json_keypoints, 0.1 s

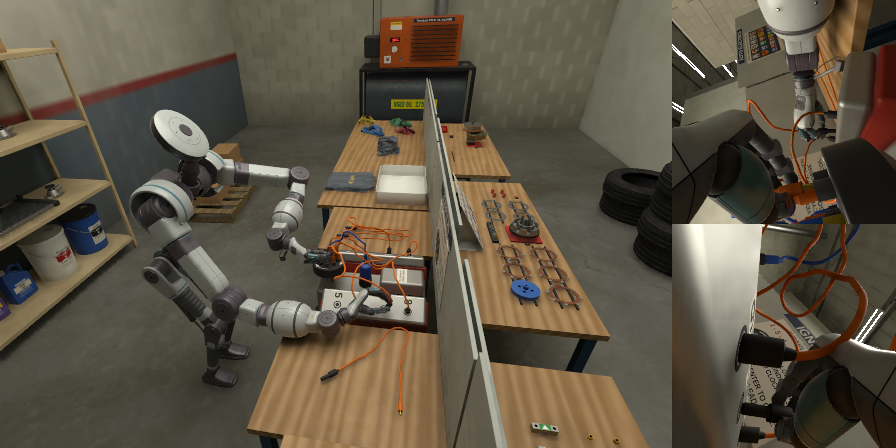R 1005 -256 94, 95 13 -27, 11 70 70, 12, tips 16 43 153, 33 75 156, 8 77 154. L 721 -69 186, 93 30 -19, -34 92 -19, 7, tips 19 -43 153, 34 -69 155, 9 -72 155. Base. Camera 1018 -1352 1148, -16 84 -52, 99 16 -4
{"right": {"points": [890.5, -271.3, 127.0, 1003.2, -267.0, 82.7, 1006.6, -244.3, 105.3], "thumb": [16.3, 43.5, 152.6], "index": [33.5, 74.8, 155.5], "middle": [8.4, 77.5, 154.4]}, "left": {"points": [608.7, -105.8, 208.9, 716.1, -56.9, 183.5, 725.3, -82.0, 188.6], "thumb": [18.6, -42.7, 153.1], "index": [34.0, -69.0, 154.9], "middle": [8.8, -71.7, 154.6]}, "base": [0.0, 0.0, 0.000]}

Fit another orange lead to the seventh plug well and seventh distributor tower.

{"right": {"points": [894.8, -262.3, 111.7, 1007.8, -254.3, 71.0, 1010.0, -240.1, 84.9], "thumb": [23.9, 66.7, 144.8], "index": [31.2, 60.0, 150.5], "middle": [8.2, 65.2, 149.5]}, "left": {"points": [608.4, -106.7, 204.1, 717.7, -61.4, 181.9, 724.3, -79.8, 186.0], "thumb": [23.8, -66.4, 145.2], "index": [31.3, -56.6, 150.2], "middle": [7.8, -59.9, 149.1]}, "base": [-0.1, 0.0, 0.000]}
